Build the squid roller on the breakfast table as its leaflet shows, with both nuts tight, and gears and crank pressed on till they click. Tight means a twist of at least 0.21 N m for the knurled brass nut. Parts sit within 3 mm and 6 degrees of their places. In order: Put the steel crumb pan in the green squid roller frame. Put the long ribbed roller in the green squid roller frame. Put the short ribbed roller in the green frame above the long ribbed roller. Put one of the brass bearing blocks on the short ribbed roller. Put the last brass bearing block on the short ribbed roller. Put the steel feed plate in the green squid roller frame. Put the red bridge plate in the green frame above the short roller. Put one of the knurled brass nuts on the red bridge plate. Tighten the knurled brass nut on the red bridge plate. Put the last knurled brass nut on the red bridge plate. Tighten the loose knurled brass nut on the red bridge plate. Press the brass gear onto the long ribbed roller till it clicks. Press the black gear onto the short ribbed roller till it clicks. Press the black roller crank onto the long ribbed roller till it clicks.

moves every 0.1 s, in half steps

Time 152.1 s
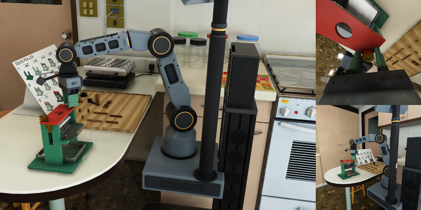C523 R419622544500600499443501582037e502564559

hold
R500500500500476500500
R500500500500434500500
R500500500500402500500
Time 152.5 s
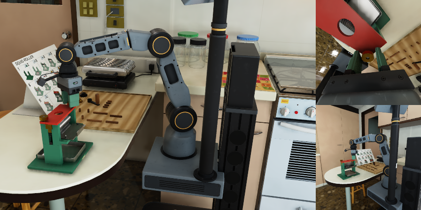C523 R419622544500600499427500568037e502564559

R500500500500394500500
R500500500500392500500
R500500500500392500500
R500500500499390502500
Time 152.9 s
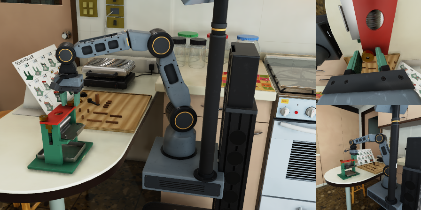C523 R419622544500600500400500497037e502564559

R502500501497392500500
R502500501498390499500
R500500500500392500500
R500500500500392500500
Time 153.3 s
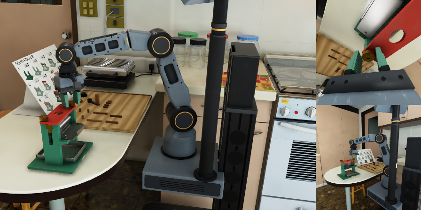C523 R419622544500600500431500427037e502564559

R500498500500390500500
R500500500500392500500
R500500500500392500500
R500500500500394500500
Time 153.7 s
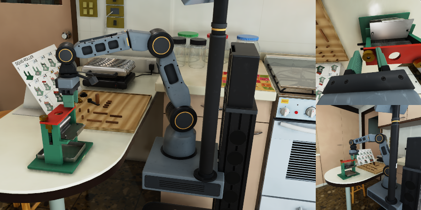C523 R419622544500600500503500400037e502564559

R500500500498392499500
R500500500498390499500
R500500500499392502500
R500500500499392502500
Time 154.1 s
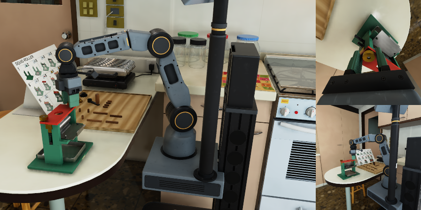C523 R419622544501600500566500425037e502564559

R500500500500390500500
R499500502500392500500
R500500500500394500500
R500500500500392500500
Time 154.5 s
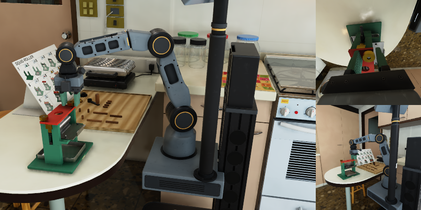C523 R419622544500600500600500503037e502564559

R500500500500390500500
R500500500498390499500
R500500500497392500500
R500500500499392502500
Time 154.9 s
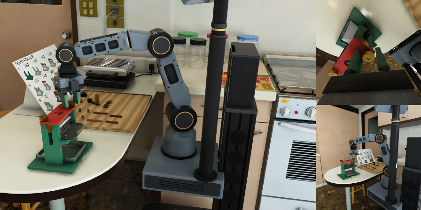C523 R419622544500600500569500573037e502564559

R500498500499392502500
R500498500500416500500
R500500500500458500500
R500500500500488500500
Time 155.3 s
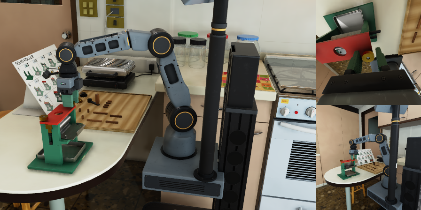C523 R419622544500600500518500598037e502564559

R500500500
R500500500500502500484
hold
R500500500500500500500
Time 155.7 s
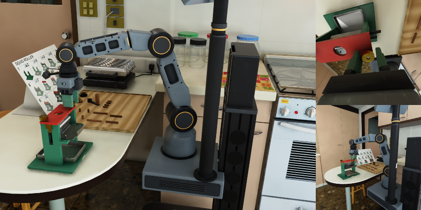C523 R419622544500600500517500599037e502564559

hold
hold
hold
R500500500500524500500
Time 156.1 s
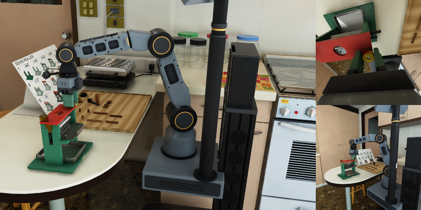C523 R419622544500600500517500599028e502564559

R500500500500566500492
R500500500500596500500
R500500500500606500500
R500500500501608498500
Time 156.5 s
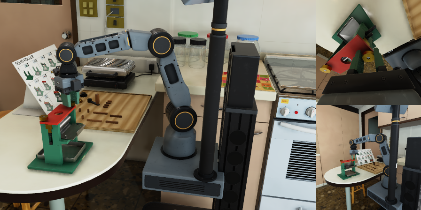C523 R419622544499600500569501572028e502564559

R500500500501608498500
R500500500501608498500
R500500500501608498500
R500500500501610498500
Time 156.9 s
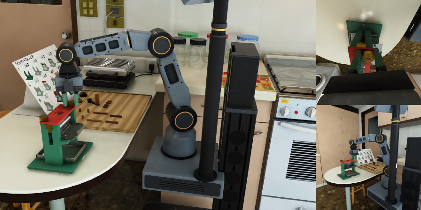C523 R419622544500600500600500503028e502564559

R500500500500610500500
R498500499500608500500
R497500500500608500500
R497500500501608498500
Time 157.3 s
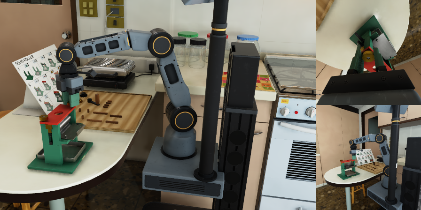C523 R419622544500600500572500431028e502564559

R497500500500608500500
R497500500502610501500
R499500502502608501500
R502500501501608498504
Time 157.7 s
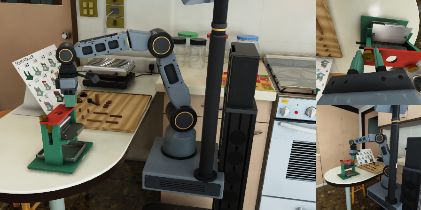C523 R419622544500600500502500400027e502564559

R500500500501608498500
R500500500501610498500
R500500500501610498500
R500500500501610498500
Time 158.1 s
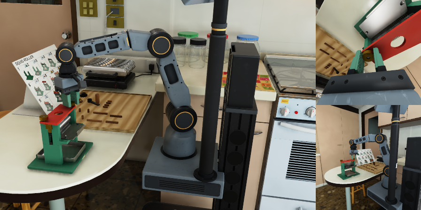C523 R419622544500600499431500428027e502564559

R500500500503608500500
R500500500503608500500
R500500500500608500500
R500500500500608500500
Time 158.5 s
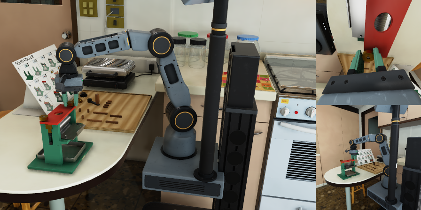C523 R419622544500600500401500488027e502564559

R500500500500610500500
R497500500500608500500
R497500500500608500500
R497500500500586500500
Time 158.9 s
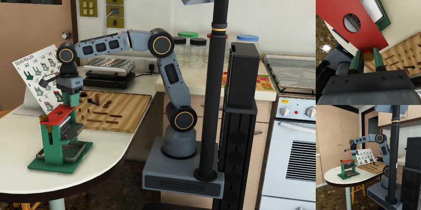C523 R419622544500600499427500569027e502564559

R497500500500544500500
hold
hold
R500500500500500500500
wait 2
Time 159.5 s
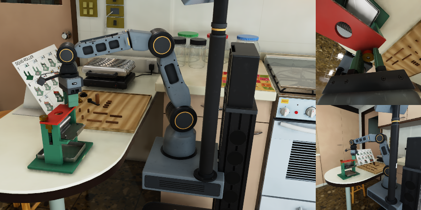C523 R419622544500600499443500582027e502564559

hold
R500500500500500500514
R499500502500500500510
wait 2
R500500500
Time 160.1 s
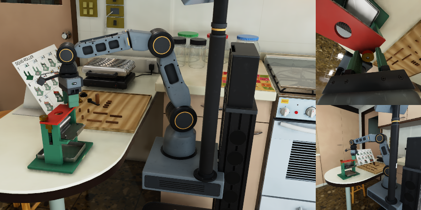C523 R419622544500600499443500582037e502564559

hold
R500500500500496500500
R500500500500464500500
R497500500500422500500
R498500499500398500500
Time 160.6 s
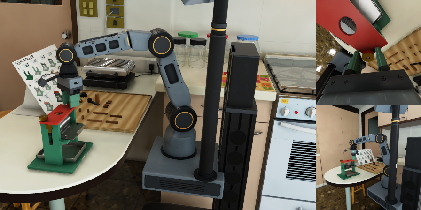C523 R419622544500600499423500564037e502564559

R500500500500392500500
R502500501500392500500
R500500500500392500500
R500500500498392499500
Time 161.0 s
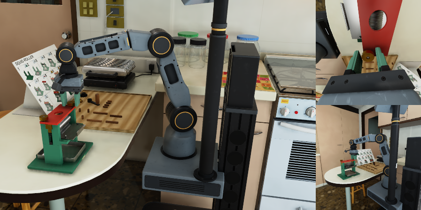C523 R419622544500600500400500491037e502564559

R500500500498392499500
R499500502500392500500
R500500500500392500500
R500500500500392500500
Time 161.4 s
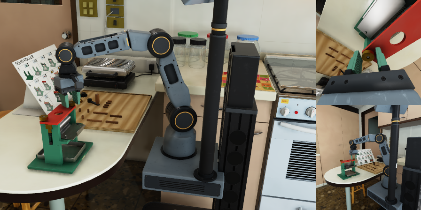C523 R419622544500600500436501423037e501564559

R500500500498392499500
R500500500498392499500
R500500500499390502500
R500500500499392502500
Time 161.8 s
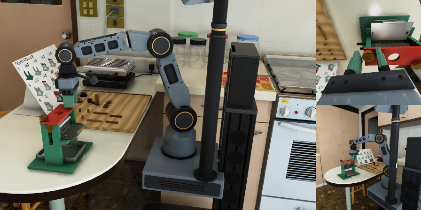C523 R419622544501600500500500400037e502564559

R502500501500392500500
R500500500500390500500
R500500500500392500500
R500500500500392500500
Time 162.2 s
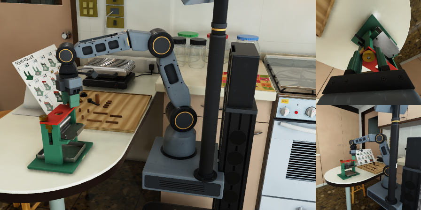C523 R419622544500600500570500429037e502564559

R500500500500392500500
R500500500498394499500
R500500500498394499500
R499500502500390500500
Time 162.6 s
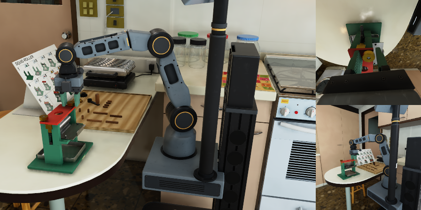C523 R419622544500600500600500499037e502564559

R500500500499390502500
R500500500499390502500
R500500500500392500500
R500498500500390500500
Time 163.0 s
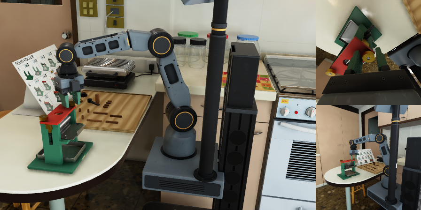C523 R419622544500600500564500577037e502564559

R500500500500394500500
R500500500500426500500
R500500500500468500500
hold
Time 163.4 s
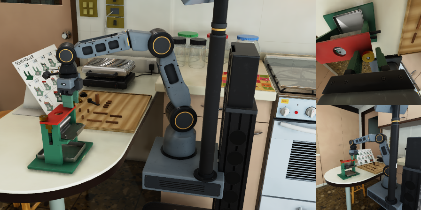C523 R419622544500600500517500599037e502564559

R500500500500500500484
hold
hold
hold
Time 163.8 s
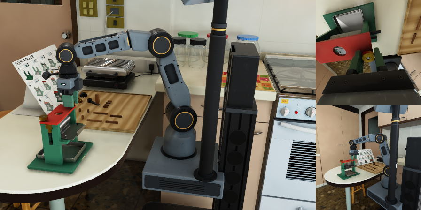C523 R419622544500600500516500599027e502564559

hold
hold
R500500500500504500494
R500500500500536500500
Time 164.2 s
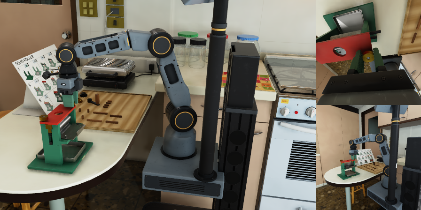C523 R419622544500600500520500598027e502564559

R500500500500578500500
R500500500500602500500
R500500500500608500500
R500500500500610500500
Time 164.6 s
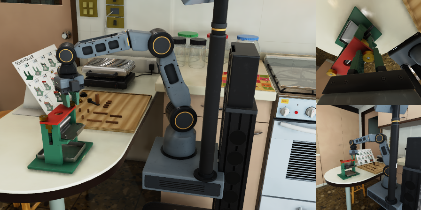C523 R419622544500600500573500568027e502564559

R500500500500610500500
R500500500500608500500
R500500500500608500500
R500500500501608498500
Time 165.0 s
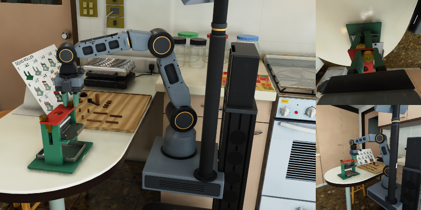C523 R419622544500600500600500496027e502564559

R498500499501608498500
R497500500501608498500
R497500500500608500500
R497500500502608501500
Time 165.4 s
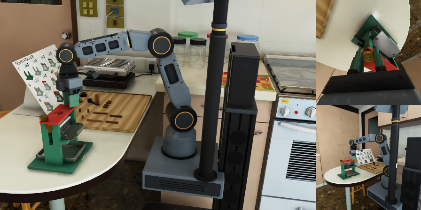C523 R419622544500600500560500420027e502564559

R497500500503608500500
R497500500501608498500
R497500500500610500500
R497500500502608501500
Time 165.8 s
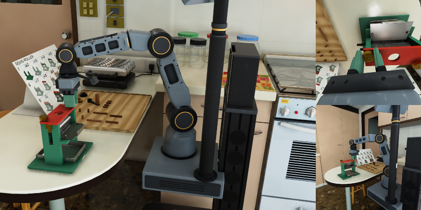C523 R419623544501600500486500401027e502564559

R497500500502610501500
R496500502502608501500
R498500503503608500500
R498500503503608500500
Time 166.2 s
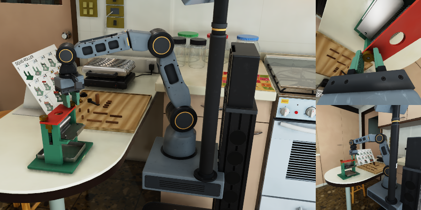C523 R419623544500600499421500439027e502564559

R498500503503610500500
R498500503503610500500
R498500503501608498500
R498500503501606498500
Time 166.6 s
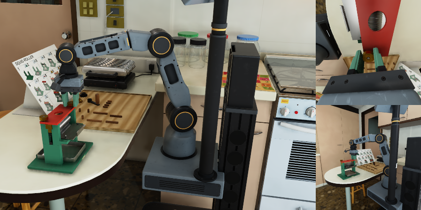C523 R419623544500600499401500513027e502564559

R498500503501608498500
R499500502503610500500
R500500503503606500500
R500500503500574500500
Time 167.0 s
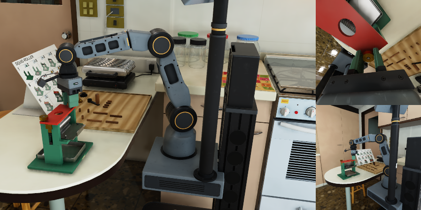C523 R419623544500600499437500578027e502564559

R500500503500532500500
hold
hold
R500500503500498500515
R500500503500498500510
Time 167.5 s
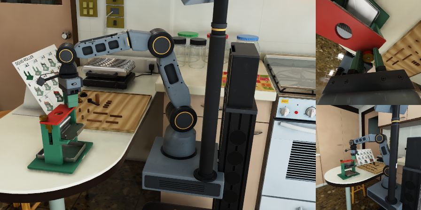C523 R419623544500600499443500582027e502564559

hold
hold
R500500500500496500500
R500500500500464500500
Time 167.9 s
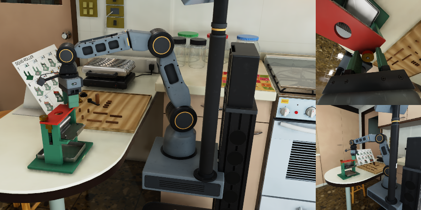C523 R419623544500600499442500582037e502564559

R500500500500422500500
R500500500500398500500
R500500500500392500500
R500500500500390500500
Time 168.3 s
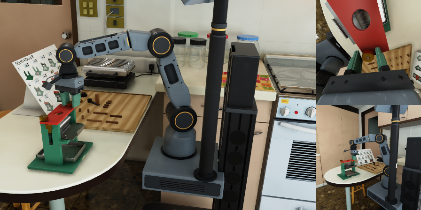C523 R419623544500600500404500529037e502564559

R500500500500394500500
R500500500500392500500
R500500500498392499500
R500500500498392499500
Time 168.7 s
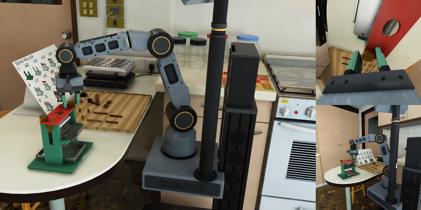C523 R419623544500600500411500454037e502564559

R500500500498392499500
R500500500499392502500
R500500500499392502500
R500498500500392500500
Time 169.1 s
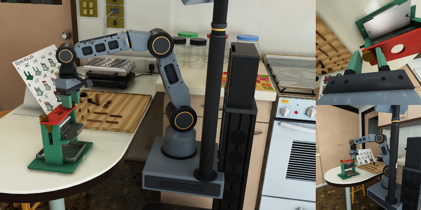C523 R419623544500600500470500404037e502564559

R500500500500392500500
R500500500500390500500
R502500501500390500500
R500500500500392500500
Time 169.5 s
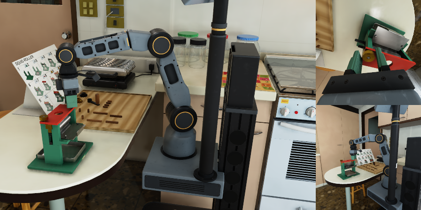C523 R419623544500600501547500412037e502564559

R500500500498392499500
R500500500498392499500
R499500502500392500500
R500500500499392502500
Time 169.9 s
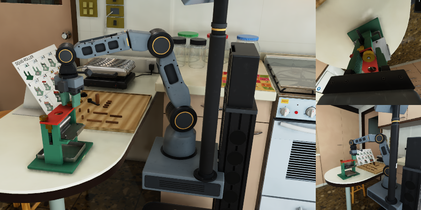C523 R419623544500600501595500469037e502564559

R500500500499390502500
R500500500500392500500
R500500500500394500500
R500500500500428500500
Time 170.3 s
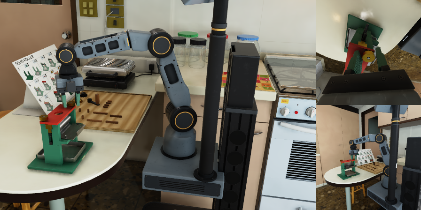C523 R419623544500600500589500546037e502564559

R500498500500470500500
hold
R500500500500500500481
hold
hold
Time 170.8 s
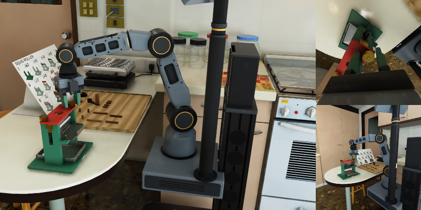C523 R419623544500600500582500558037e502564559

hold
hold
hold
R500500500500502500500
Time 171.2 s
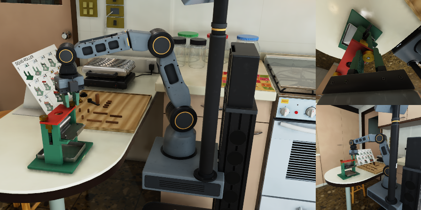C523 R419623544500600500582500558027e502564559

R500500500500536500500
R500500500500578500500
R500500500500602500500
R500500500500606500500
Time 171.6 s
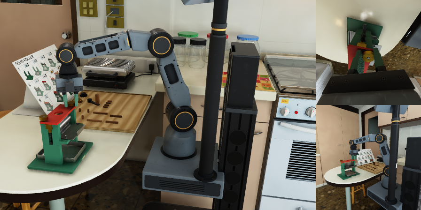C523 R419623544500600500599500515027e502564559

R500500500500608500500
R497500500500608500500
R497500500501608498500
R497500500501606498500
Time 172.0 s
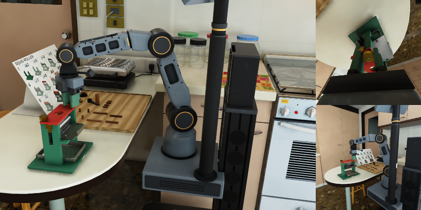C523 R419623544500600500586500449027e502564559

R497500500503606500500
R497500500502608501500
R497500500502608501500
R497500500502610501500
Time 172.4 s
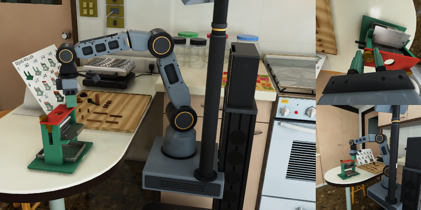C523 R419623544500600500517500401027e502564559

R497500500502610501500
R497500500503608500500
R496500502501584498500
R498500503501554498500
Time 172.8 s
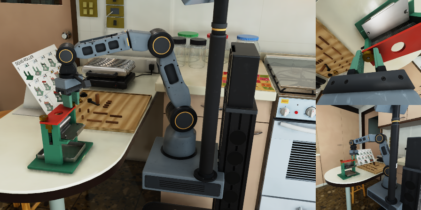C523 R419623544501600499447500415027e502564559

R498500503502540501500
R498500503502536501500
R498500503502534501500
R498500503503532500500
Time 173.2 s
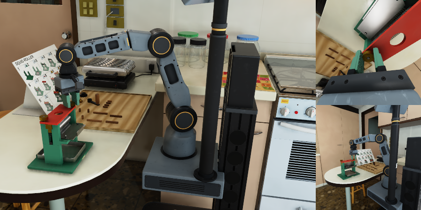C523 R419623544500600499427500432027e502564559

R498500503503534500500
R498500503503534500500
R498500503500528500500
R500500500500498500500
